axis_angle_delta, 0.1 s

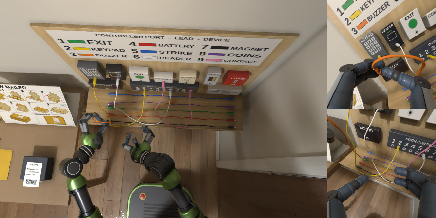R 522 110 200, 77 28 -58, 43 -89 14, 52, tips 0 -36 135, 12 34 135, -12 33 134. L 581 278 280, 100 -3 5, 1 -77 -63, 0, tips 0 8 127, 12 -2 129, -12 -11 131. Base. Camera 394 -37 1268, 22 3 -98, 5 -100 -2

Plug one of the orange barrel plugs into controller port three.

right position: 0.0 0.1 0.0; rotation: -0.50 -0.83 0.25 0.1; gripper: 3.2; thumb: 0.0 1.1 -0.5; index: 0.0 -1.1 -0.4; middle: 0.0 -1.0 -0.3
left position: 0.4 1.0 3.4; rotation: 0.67 -0.73 -0.14 17.5; thumb: 0.0 -0.8 -0.4; index: 0.0 0.3 -0.1; middle: 0.0 1.6 -1.1
